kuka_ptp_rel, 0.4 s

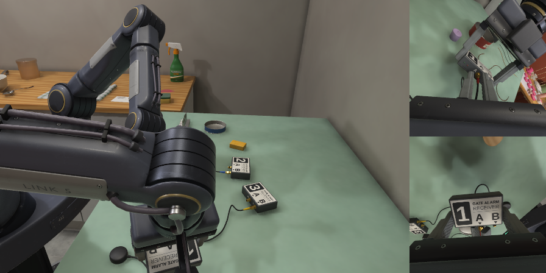R joints 24 43 35 68 -21 88 72, 525 -221 107, -21 35 -91, -87 -50 1, 84. L joints -12 49 28 103 -6 -13 3, 505 -192 119, 46 -79 -41, -53 -61 59, 15. Torso joints 510. Camera 640 -515 467, -18 87 -46, 98 21 1

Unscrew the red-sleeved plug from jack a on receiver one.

R: GRIP(72.4)
L: PTP_REL {A1 -7.64, A2 -2.20, A3 -10.48, A4 -0.12, A5 -19.00, A6 -2.13, A7 -21.62}
